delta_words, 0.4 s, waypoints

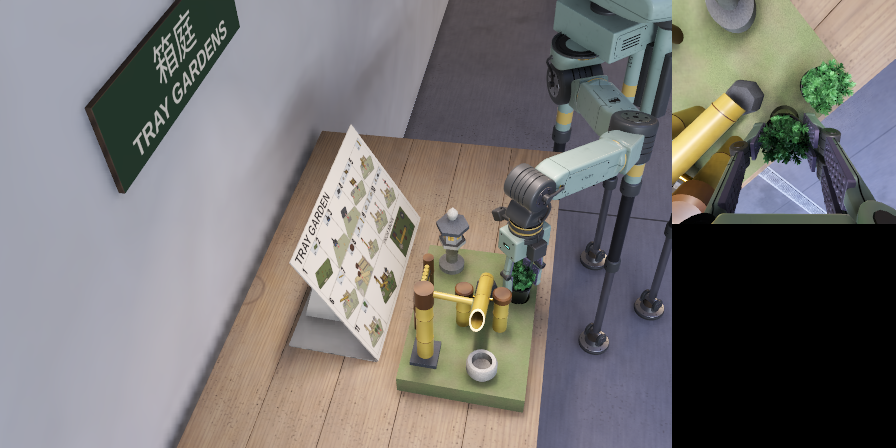R 260 1148 991, 0 100 0, 87 0 49, 48. Base. Camera 2091, -7 69 72, 100 10 0

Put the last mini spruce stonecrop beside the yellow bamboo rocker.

R down 10 ccw 1 close 2 B500500500
